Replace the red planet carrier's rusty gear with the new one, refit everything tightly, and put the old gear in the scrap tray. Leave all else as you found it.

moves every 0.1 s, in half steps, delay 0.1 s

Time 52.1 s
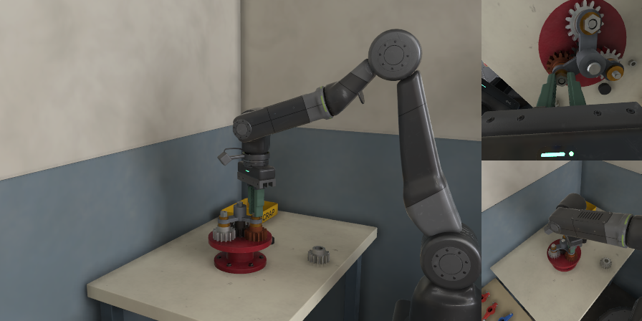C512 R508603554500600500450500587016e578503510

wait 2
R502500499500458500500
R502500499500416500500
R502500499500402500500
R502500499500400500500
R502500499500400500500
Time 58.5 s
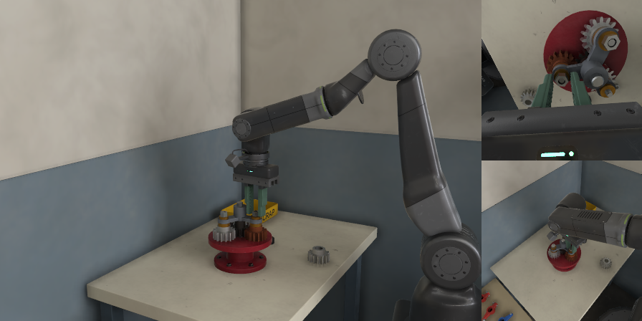C512 R508603554500600500441500580026e578503510

R502500499502580499500
R501498497501538502500
hold
hold
R500500500500500500474
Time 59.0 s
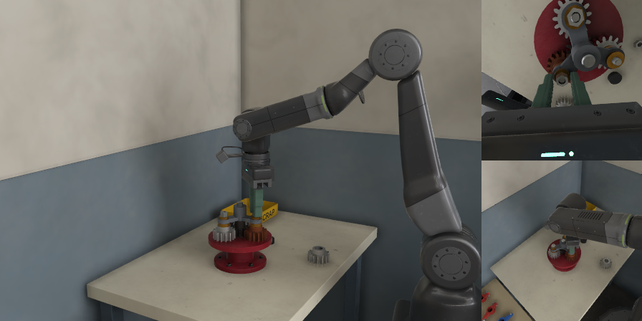C512 R508603554500600500474500597026e578503509

hold
hold
hold
hold
hold
R502498499500476500500
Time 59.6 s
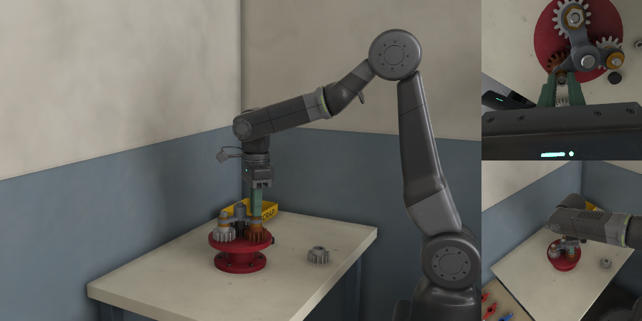C512 R508603554500600500474500597016e578503509

R502498499500432500500
R502498499500404500500
R502498499500398500500
R502498499500396500500
R502498499500394500500
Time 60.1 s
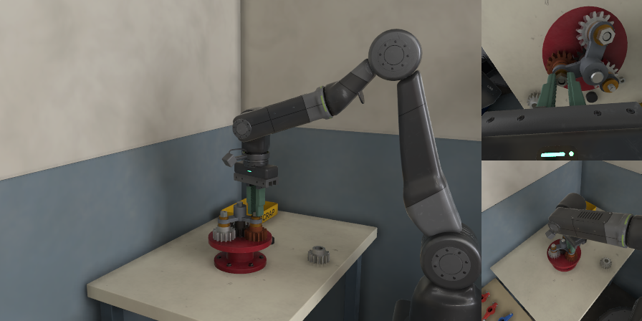C512 R508603554500600500416500554016e578503509

R502498499500396500500
R502498499500396500500
R502498499500394500500
R502498499500394500500
R500498500500396500500
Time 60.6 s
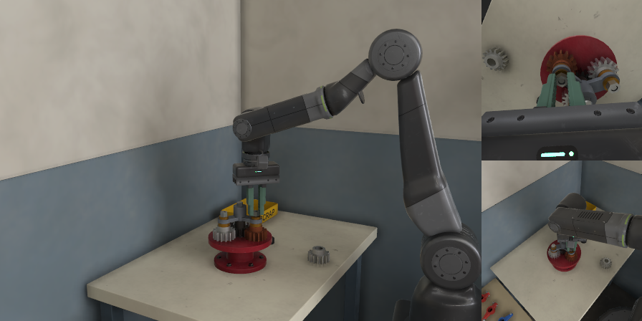C512 R508603554500600500410500457016e578503509

R500498500500396500500
R500498500500396500500
R500498500500396500500
R500498500500394500500
R500498500500394500500
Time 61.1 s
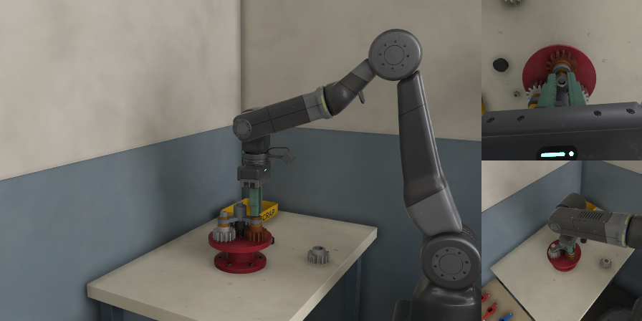C512 R508603554500600500487500401016e578503510

R500498500500396500500
R500498500500396500500
R500498500500396500500
R500498500500396500500
R501498497500394500500
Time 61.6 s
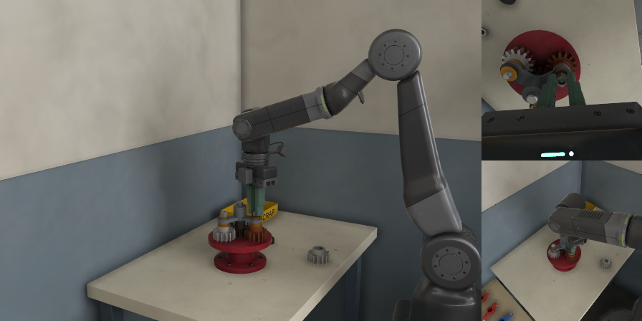C512 R508603554500600500577500436016e578503510

R501498497500394500500
R501498497500396500500
R501498497500396500500
R502498499500396500500
R502498499500394500500
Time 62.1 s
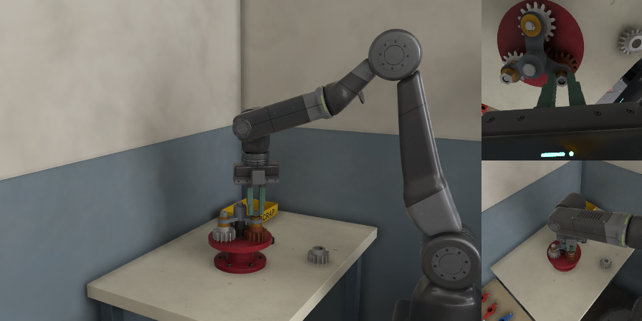C512 R508603554500600500595500531016e578503509

R502498499500418500500
R502498499500462500500
hold
hold
R502498499500500500510
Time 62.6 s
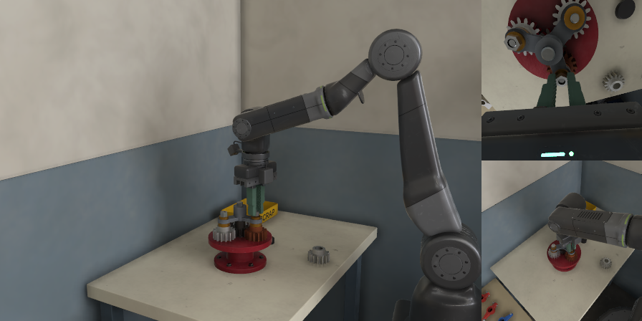C512 R508603554500600500570500571016e578503509

hold
hold
hold
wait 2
R501500497500508500500
R501500497500546500500
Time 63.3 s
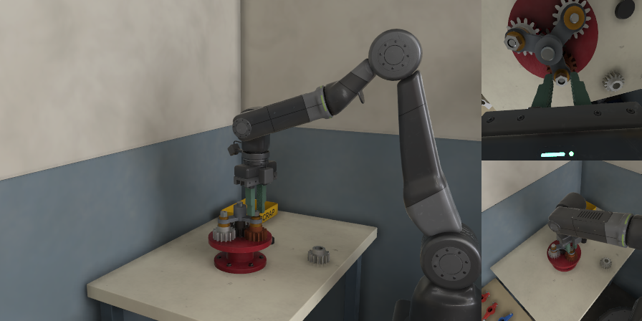C512 R508602554500600500571500570026e578503509

R502500499500584500500
R502498499500600500500
R502498499500604500500
R502498499500606500500
R502500499500606500500
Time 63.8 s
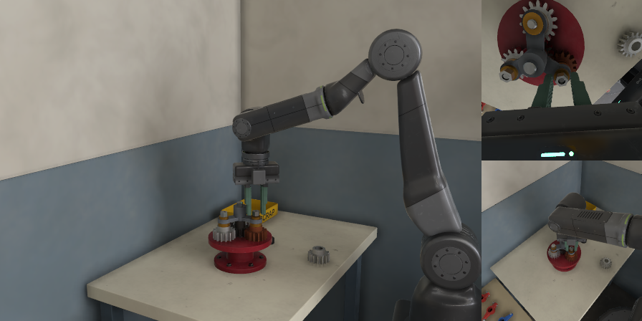C512 R508602554500600500599500485026e578503509

R500500500500604500500
R502498499500604500500
R502498499500604500500
R502498499500604500500
R502500499500604500500
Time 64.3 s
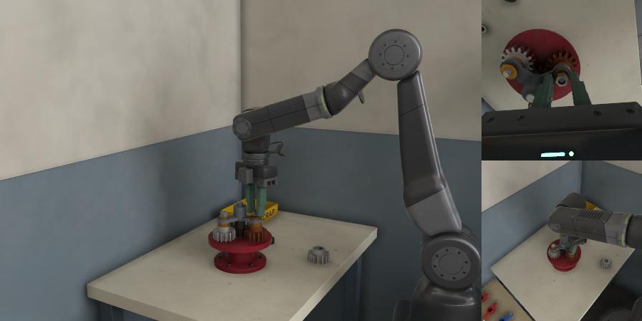C512 R508602554500600500549500413026e578503510

R502500499500606500500
R501498497500606500500
R499498498500604500500
R502498499500604500500
R502500499500604500500
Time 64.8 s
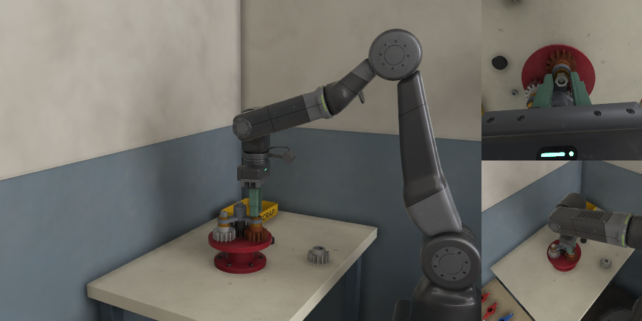C512 R508602554500600500453500412026e578503509

R502500499500604500500
R502500499500604500500
R502498499500606500500
R502498499500606500500
R500498500500604500500
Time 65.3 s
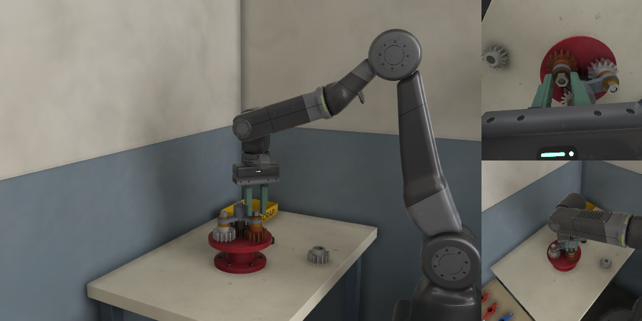C512 R508603554500600500400500493026e578503510

R500498500500604500500
R502500499500604500500
R502500499500604500500
R502498499502604499500
R501498497502598499500
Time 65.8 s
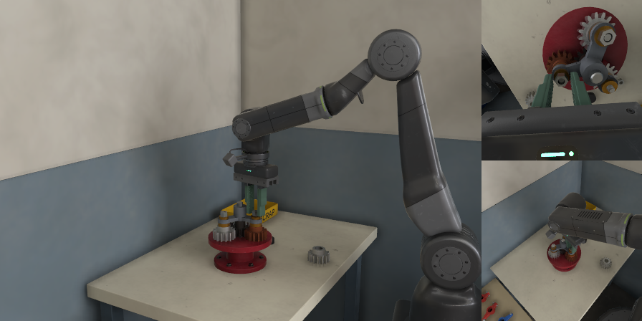C512 R508603554500600500441500580026e578503510

R501498497501560502500
R502498499501520502500
hold
R502500499500500500474
hold
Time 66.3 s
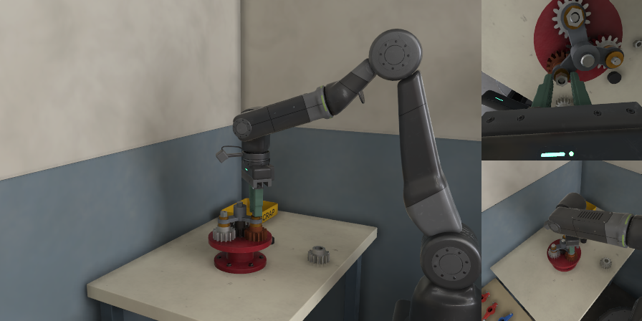C512 R508602554500600500474500597026e578503509

hold
hold
R502498499500492500500
R502498499500456500500
R502498499500416500500
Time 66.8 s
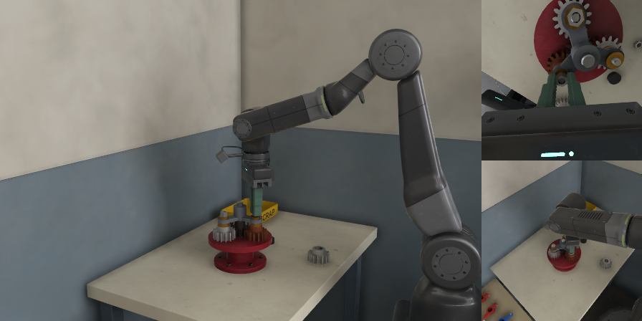C512 R508603554500600500467500594016e578503509

R502498499500398500500
R502498499500396500500
R502498499500396500500
R502498499500394500500
R502498499500394500500
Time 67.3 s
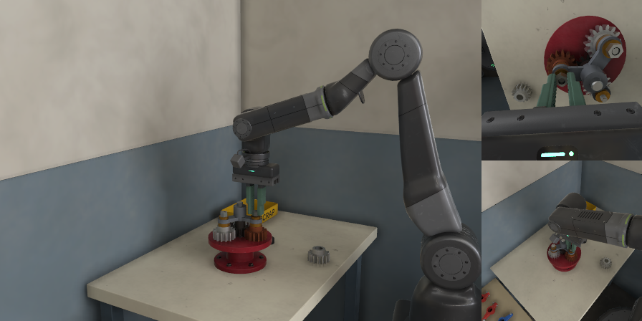C512 R508602554500600500404500526016e578503509

R502498499500396500500
R502498499500396500500
R502498499500396500500
R502498499500396500500
R502498499500394500500
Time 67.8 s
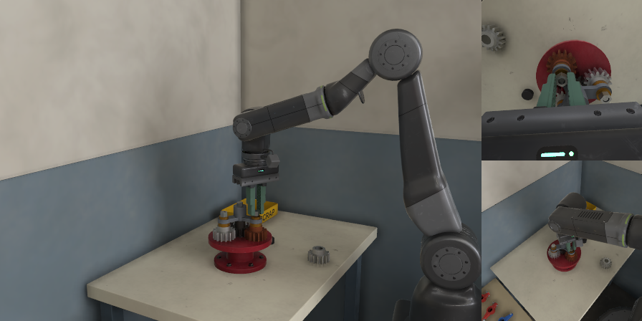C512 R508602554500600500433500426016e578503509

R502498499500394500500
R502498499500396500500
R502498499500396500500
R502498499500396500500
R502498499500396500500
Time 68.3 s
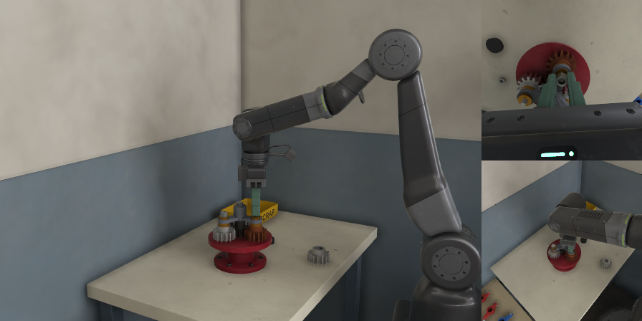C512 R508602554500600500518500402016e578503509

R502498499500394500500
R502498499500394500500
R502498499500396500500
R502498499500396500500
R502498499500396500500
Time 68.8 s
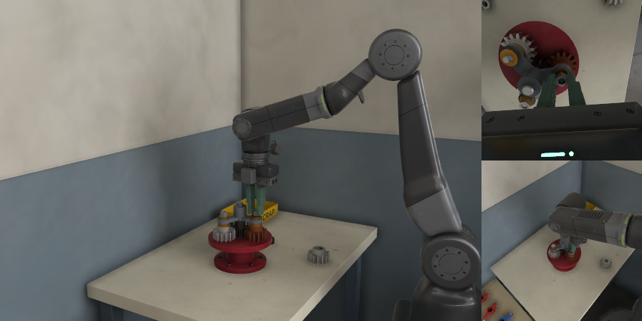C512 R508602554500600500593500462016e578503509

R502498499500396500500
R502498499500394500500
R502498499500394500500
R502498499500402500500
R502498499500440500500
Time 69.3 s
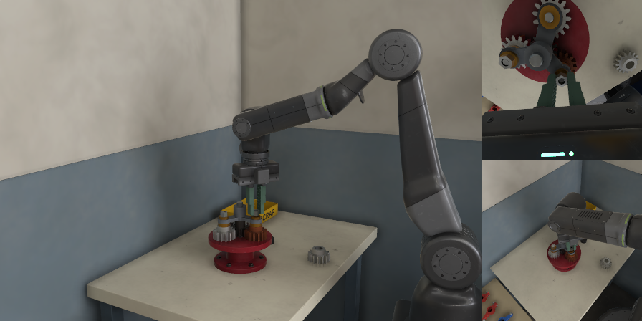C512 R508602554500600500582500558016e578503509

hold
R502498499500498500500
hold
R502498499500500500510
hold
hold
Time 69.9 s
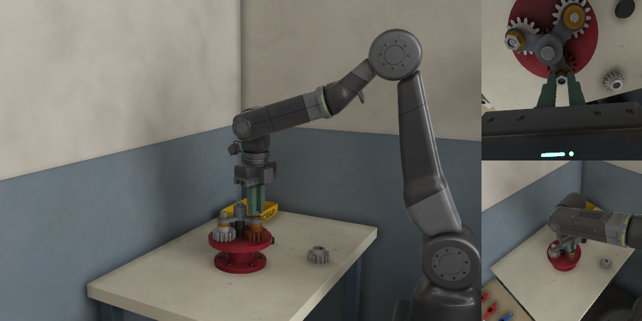C512 R508602554500600500571500571022e578503509

hold
R500500500500508500500
R500500500500544500500
R502500499500584500500
R502498499500602500500
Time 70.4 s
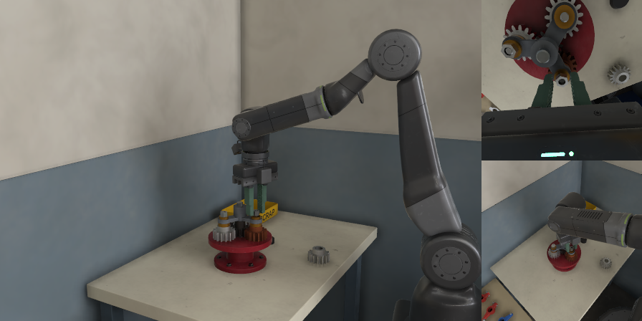C512 R508602554500600500590500544026e578503510

R502498499500604500500
R501498497500604500500
R501500497502604499500
R502500499502604499500
R502498499500606500500
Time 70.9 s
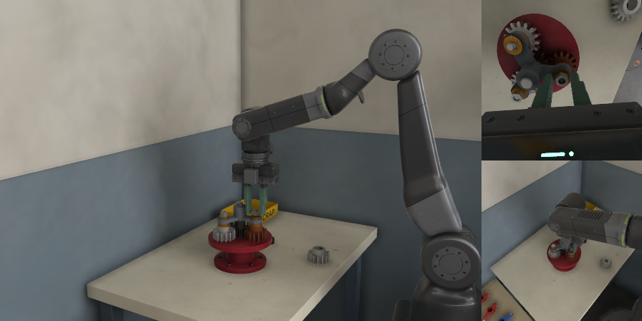C512 R508602554500600500585500448026e578503509

R502498499501606502500
R502498499500604500500
R502500499500604500500
R500500500500604500500
R502498499500604500500
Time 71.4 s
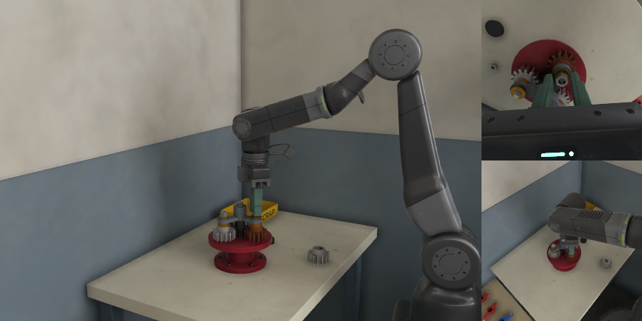C512 R508602554500600500501500400026e578503509

R502498499500606500500
R502498499500606500500
R502500499500604500500
R502500499500604500500
R501498497501604502500
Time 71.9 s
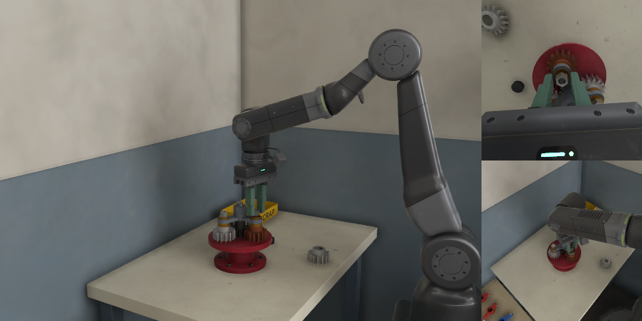C512 R508602554500600500411500455026e578503510

R501498497501604502500
R502498499500604500500
R500500500500606500500
R500500500500606500500
R502498499500604500500
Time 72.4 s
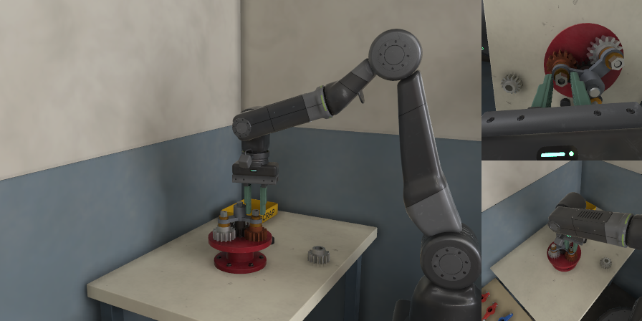C512 R508602554500600500409500542026e578503509

R502498499500604500500
R502498499500604500500
R502500499500598500500
R502500499500560500500
R502498499500520500500
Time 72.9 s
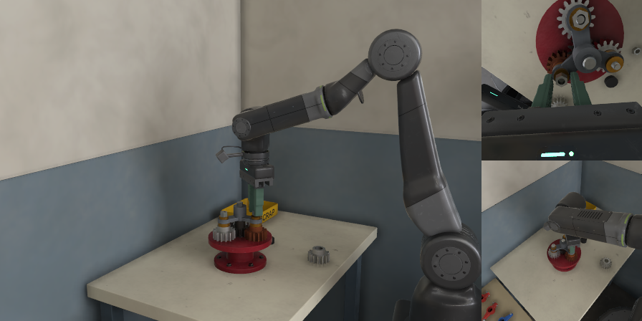C512 R508602554500600500473500596026e578503510

hold
R502498499501500502474
hold
hold
hold
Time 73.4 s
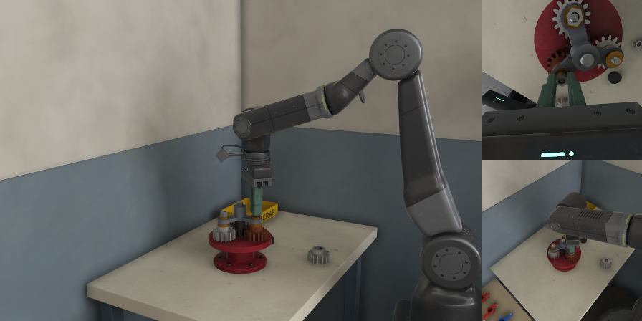C512 R508602554500600500474500597016e579503509

R502500499502492499500
R502500499502454499500
R502500499500416500500
R502500499500400500500
R502500499500396500500
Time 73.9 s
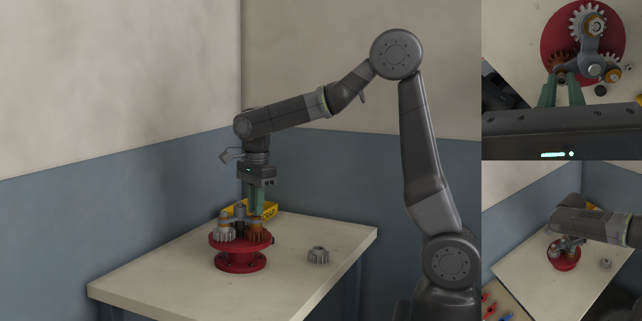C512 R508602554500600500428500570016e579503509

R502500499500394500500
R502500499500394500500
R502500499500396500500
R502500499500396500500
R502500499500396500500
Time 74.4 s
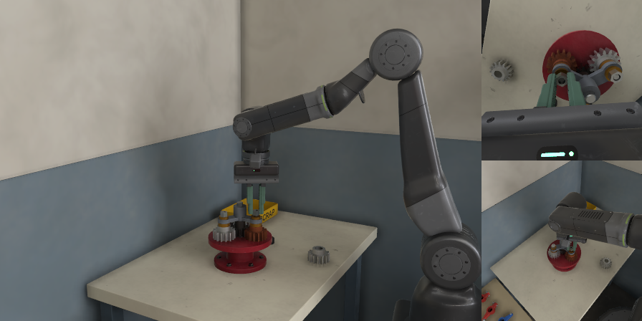C512 R508602554499600500406499467016e579503509

R502500499500396500500
R502500499500394500500
R502500499502394499500
R502500499502396499500
R502500499500396500500
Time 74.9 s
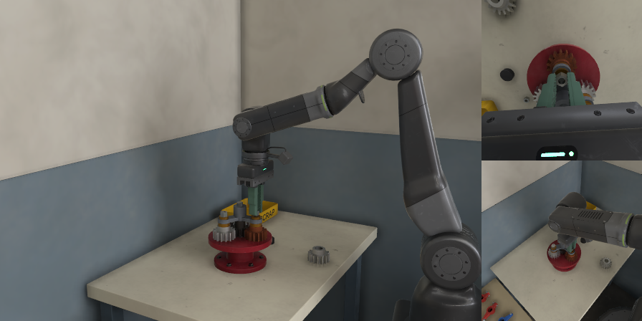C512 R508602554500600500468500405016e579503509

R502500499500396500500
R502500499500396500500
R502500499500394500500
R502500499500394500500
R502500499500396500500
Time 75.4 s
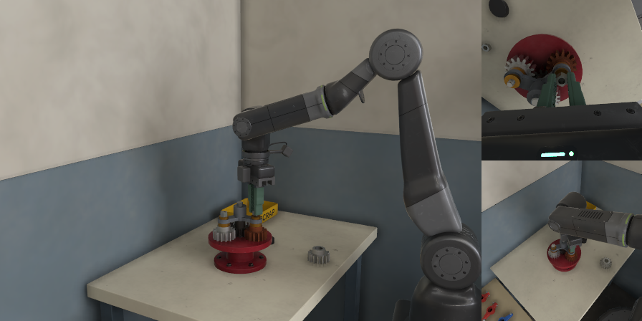C512 R508602554500600500563500422016e579503509

R502500499500396500500
R502500499500396500500
R502500499500396500500
R502500499500394500500
R502500499500394500500
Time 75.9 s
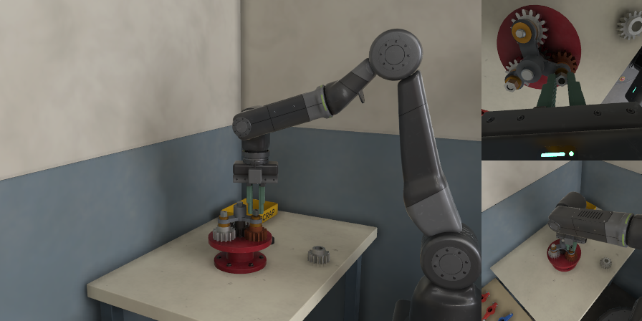C512 R508602554500600500599500512016e578503509

R502500499500396500500
R502500499500404500500
R502500499500440500500
R502500499500478500500
hold
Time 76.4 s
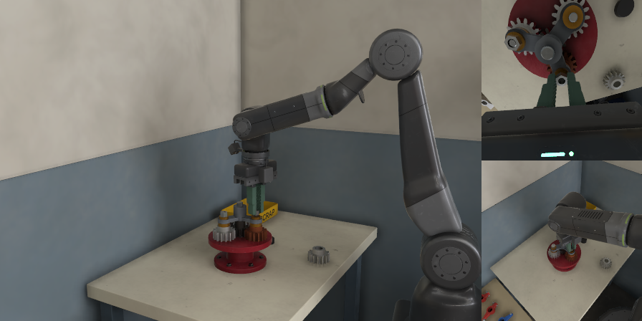C512 R508602554500600500570500571016e578503509

hold
R502500499500502500510
hold
hold
hold
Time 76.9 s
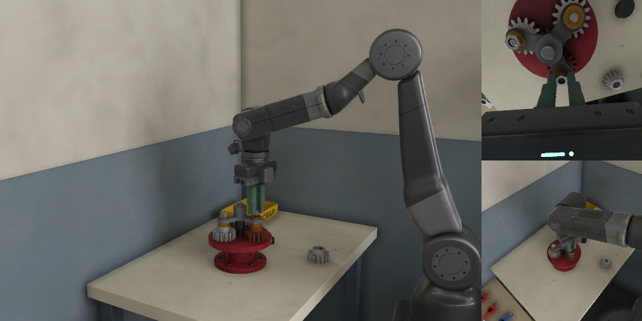C512 R508602554500600500571500571016e579503509

hold
hold
R500498500500506500500
R500498500500544500500
R502498499500584500500
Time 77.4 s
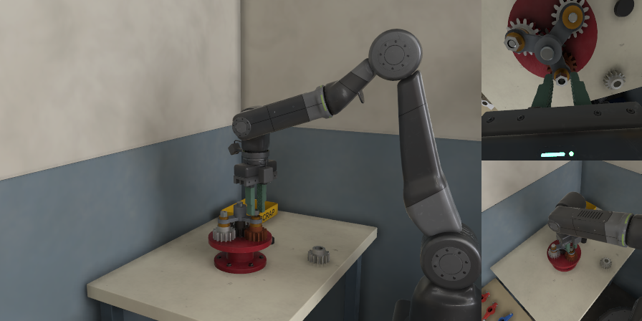C512 R508602554500600500580500560026e578503509

R502500499500602500500
R502500499502604499500
R502498499502604499500
R501498497501604502500
R501498497501606502500
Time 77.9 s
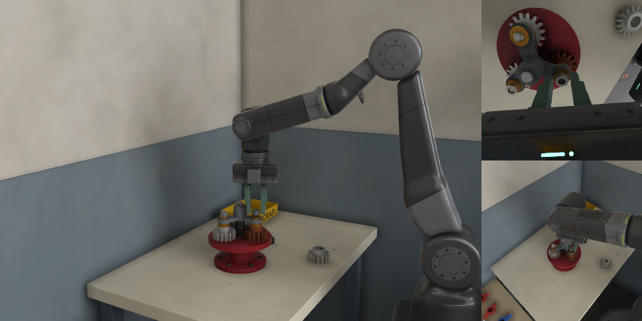C512 R508602554500600500594500466026e579503509

R502498499500606500500
R500500500500604500500
R500500500500604500500
R502500499500604500500
R502498499500604500500
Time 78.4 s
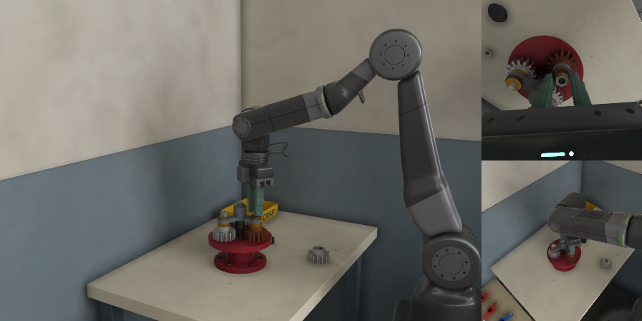C512 R508602554500600500521500402026e578503509

R502498499500604500500
R502498499500606500500
R502500499500606500500
R502500499500604500500
R502498499501604502500
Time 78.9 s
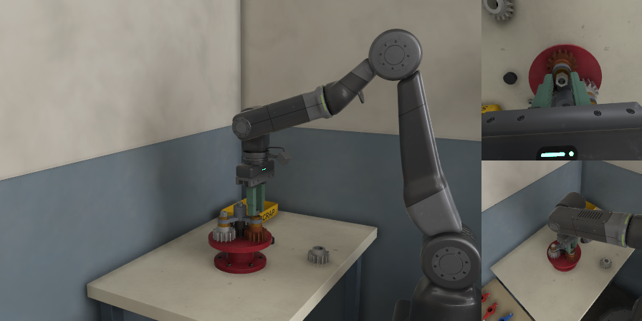C512 R508602554500600500422500438026e578503509

R502498499501604502500
R501498497500604500500
R501500497500604500500
R502500499500606500500
R502498499500606500500
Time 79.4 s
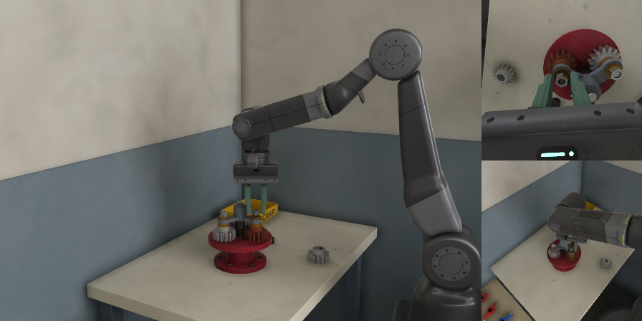C512 R508602554500600500403500523026e578503509

R500498500500604500500
R500500500501604502500
R502500499501604502500
R504498499500598500500
R502498499500560500500
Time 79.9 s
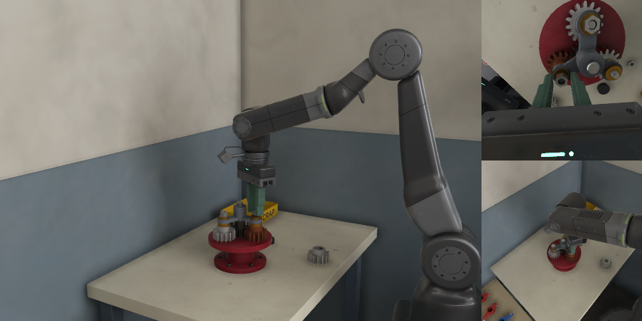C512 R508602554500600500465500594026e579503509

R500498500500520500500
hold
R502500499500500500474
hold
hold
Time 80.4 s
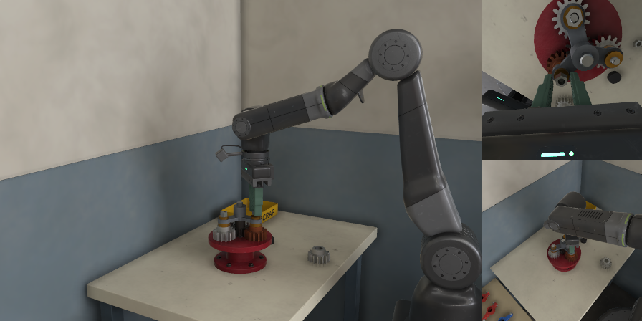C512 R508602554500600500474500597017e578503509

hold
R502498499500492500500
R502498499500454500500
R502498499500414500500
R502498499500398500500
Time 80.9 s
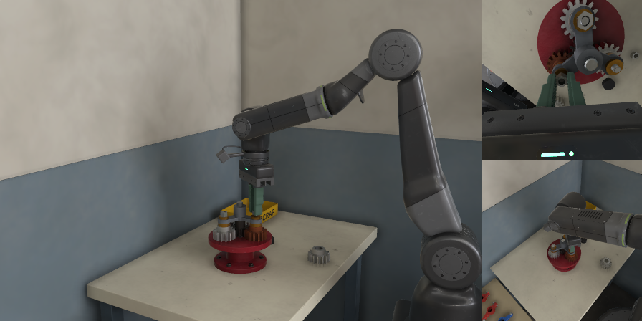C512 R508602554500600500443500582016e578503509

R502498499500396500500
R502496499500396500500
R502496499500394500500
R502496499500394500500
R502496499500396500500
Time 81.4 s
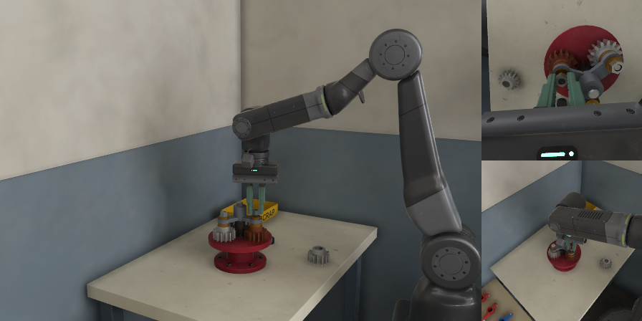C512 R508602554500600500400500496016e579503509

R502496499500396500500
R502496499500394500500
R502496499500394500500
R502496499500394500500
R502494499500394500500
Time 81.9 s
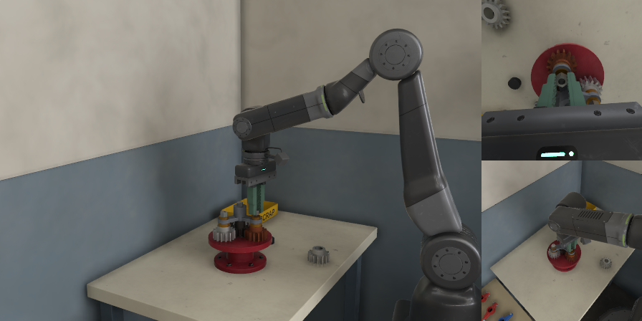C512 R508602554500600500451500413016e579503509

R502494499500396500500
R502494499500396500500
R502494499500394500500
R502494499500394500500
R502494499500394500500
